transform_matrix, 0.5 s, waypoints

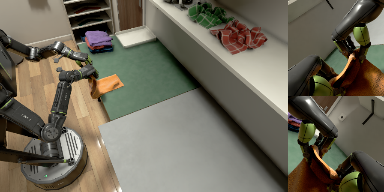R 491 -35 967, 34 21 -92, 78 48 40, 1, tips 18 32 124, 21 49 125, 4 46 126, -13 47 121, -27 49 109. L 489 43 965, 33 -22 -92, -77 49 -40, 2, tips 19 -32 125, 22 -51 126, 4 -46 125, -12 -47 121, -28 -49 110. Base. Camera 399 -972 1803, 28 59 -76, 90 -43 0
right matrix: -0.525 0.781 0.338 0.491 0.851 0.481 0.212 -0.035 0.003 0.399 -0.917 0.967; gripper: 0.001; thumb: 0.018 0.032 0.124; index: 0.021 0.049 0.125; middle: 0.004 0.046 0.126; ring: -0.013 0.047 0.121; little: -0.027 0.049 0.109
left matrix: -0.540 -0.774 0.330 0.489 -0.841 0.494 -0.218 0.043 0.005 -0.396 -0.918 0.965; gripper: 0.002; thumb: 0.019 -0.032 0.125; index: 0.022 -0.051 0.126; middle: 0.004 -0.046 0.125; ring: -0.012 -0.047 0.121; little: -0.028 -0.049 0.110
base: 0.000 0.000 0.000

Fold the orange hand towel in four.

right matrix: -0.548 0.811 0.204 0.547 0.837 0.530 0.140 -0.033 0.006 0.247 -0.969 0.953; gripper: 0.000; thumb: 0.018 0.058 0.115; index: 0.019 0.034 0.118; middle: 0.004 0.039 0.121; ring: -0.012 0.047 0.120; little: -0.028 0.050 0.109
left matrix: -0.540 -0.816 0.207 0.544 -0.842 0.523 -0.133 0.047 0.000 -0.246 -0.969 0.950; gripper: 0.000; thumb: 0.018 -0.059 0.114; index: 0.019 -0.033 0.118; middle: 0.005 -0.040 0.122; ring: -0.012 -0.046 0.120; little: -0.027 -0.050 0.110
